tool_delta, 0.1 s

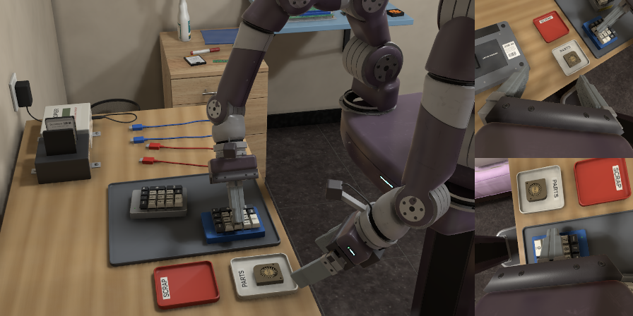R -1 732 1008, 11 83 -55, -98 -1 -21, 0. L 124 654 777, -61 73 30, 48 3 88, 94. Base. Camera 791, 0 51 86, 100 0 0

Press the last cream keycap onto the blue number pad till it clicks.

R496500505500500500500 L500500500 B500500500
